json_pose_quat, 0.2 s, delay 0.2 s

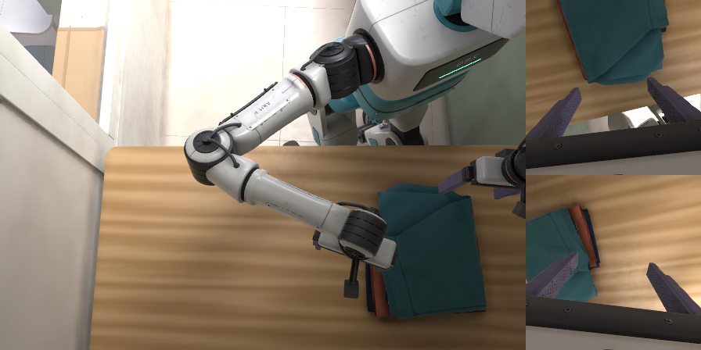R 385 -361 217, 8 7 -99, -71 -69 -11, 120. L 378 -52 205, -3 -7 -100, -49 -87 8, 115. Base. Camera 381 -561 1193, -23 11 -97, 43 90 0
{"right": {"position": [0.385, -0.361, 0.217], "rotation": [0.047, -0.920, 0.389, -0.023], "gripper": 0.120}, "left": {"position": [0.378, -0.052, 0.205], "rotation": [0.038, 0.966, -0.256, -0.005], "gripper": 0.115}, "base": [0.000, 0.000, 0.000]}

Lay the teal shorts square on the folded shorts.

{"right": {"position": [0.315, -0.416, 0.217], "rotation": [0.057, -0.902, 0.426, -0.029], "gripper": 0.125}, "left": {"position": [0.361, -0.068, 0.214], "rotation": [0.046, 0.960, -0.276, -0.010], "gripper": 0.126}}
